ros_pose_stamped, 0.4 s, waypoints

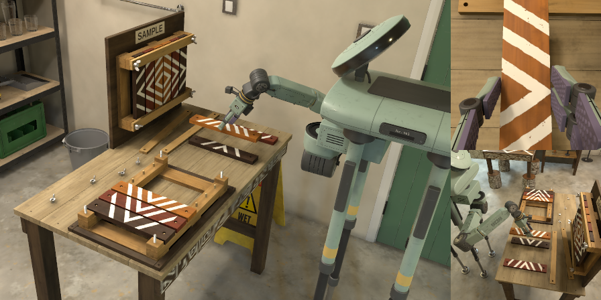R 659 -140 138, 51 -1 -86, 0 -100 1, 54. Base. Camera -100 1442 1006, 37 -79 -49, -88 -46 7
pose: {position: {x: 0.6590, y: -0.1395, z: 0.1377}, orientation: {x: 0.964, y: 0.003, z: 0.266, w: 0.004}}
gripper: {position: 0.0541}
base: {forward: 0.0000, left: 0.0000, turn_left: 0.000}

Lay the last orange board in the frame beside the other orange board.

pose: {position: {x: 0.6588, y: 0.0131, z: 0.1371}, orientation: {x: 0.963, y: 0.002, z: 0.268, w: 0.000}}
gripper: {position: 0.0403}
base: {forward: 0.0002, left: 0.0001, turn_left: 0.000}
